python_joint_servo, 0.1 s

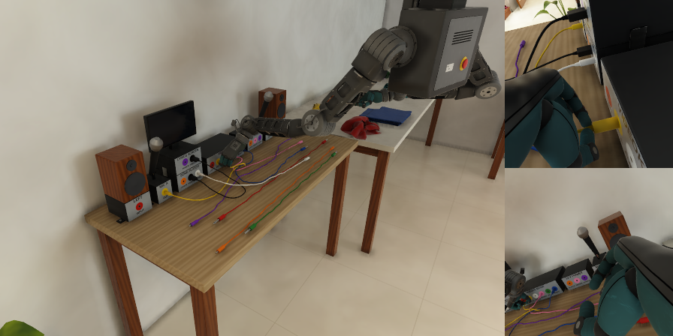R joints -33 46 -12 134 67 -14 27, 345 -98 248, 8 89 -44, 99 -2 15, 9, tips 18 30 106, 18 64 108, 7 43 75, -10 40 66. L joints 26 15 -3 54 -27 -75 123, 585 508 30, 36 12 -92, 38 -92 2, 0, tips 16 -37 106, 19 -54 107, 7 -44 66, -10 -42 58. Torso joints 492. Base. Camera -558 1273 726, 69 -56 -46, -64 -77 -1
right.servo_j([-0.568, 0.810, -0.218, 2.338, 1.170, -0.249, 0.463])
right.gripper.move(0.009)
right.move_thumb(0.018, 0.030, 0.106)
right.move_index(0.018, 0.064, 0.108)
right.move_middle(0.007, 0.043, 0.075)
right.move_ring(-0.010, 0.040, 0.066)
left.servo_j([0.453, 0.265, -0.045, 0.936, -0.469, -1.303, 2.141])
left.gripper.move(0.000)
left.move_thumb(0.016, -0.037, 0.106)
left.move_index(0.019, -0.054, 0.107)
left.move_middle(0.007, -0.044, 0.066)
left.move_ring(-0.010, -0.042, 0.058)
torso.move(0.492)
base.move(0.000, 0.000, 0.000)

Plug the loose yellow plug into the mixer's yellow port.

right.servo_j([-0.569, 0.809, -0.217, 2.338, 1.169, -0.250, 0.464])
right.move_index(0.017, 0.064, 0.108)
left.servo_j([0.440, 0.266, -0.042, 0.963, -0.466, -1.318, 2.132])
left.gripper.move(0.009)
left.move_thumb(0.018, -0.029, 0.107)
left.move_index(0.017, -0.064, 0.108)
left.move_middle(0.007, -0.044, 0.071)
left.move_ring(-0.010, -0.041, 0.065)
